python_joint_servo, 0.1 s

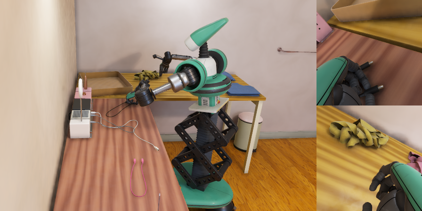R joints 70 63 -62 116 41 -99 106, 528 -311 131, 14 8 -99, 50 -86 0, 12, tips 17 28 106, 18 66 108, 6 44 74, -10 40 66, -21 39 59. L joints 65 40 -79 106 28 -68 84, 537 75 -5, 2 -18 -98, -99 -15 1, 1, tips 17 -34 106, 19 -57 107, 6 -43 73, -10 -40 65, -21 -39 59. Torso joints 216. Base. Camera -614 1887 893, 42 -82 -38, -87 -48 7
right.servo_j([1.214, 1.105, -1.081, 2.022, 0.708, -1.726, 1.853])
right.gripper.move(0.012)
right.move_thumb(0.017, 0.028, 0.106)
right.move_index(0.018, 0.066, 0.108)
right.move_middle(0.006, 0.044, 0.074)
right.move_ring(-0.010, 0.040, 0.066)
right.move_little(-0.021, 0.039, 0.059)
left.servo_j([1.134, 0.706, -1.372, 1.844, 0.486, -1.189, 1.467])
left.gripper.move(0.001)
left.move_thumb(0.017, -0.034, 0.106)
left.move_index(0.019, -0.057, 0.107)
left.move_middle(0.006, -0.043, 0.073)
left.move_ring(-0.010, -0.040, 0.065)
left.move_little(-0.021, -0.039, 0.059)
torso.move(0.216)
base.move(0.000, 0.000, 0.000)

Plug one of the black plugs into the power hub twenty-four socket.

right.gripper.move(0.011)
right.move_index(0.017, 0.066, 0.108)
left.servo_j([1.134, 0.706, -1.372, 1.843, 0.485, -1.188, 1.467])
left.gripper.move(0.000)
left.move_thumb(0.018, -0.039, 0.103)
left.move_index(0.019, -0.052, 0.104)
left.move_middle(0.006, -0.043, 0.071)
left.move_ring(-0.010, -0.040, 0.063)
left.move_little(-0.020, -0.039, 0.056)
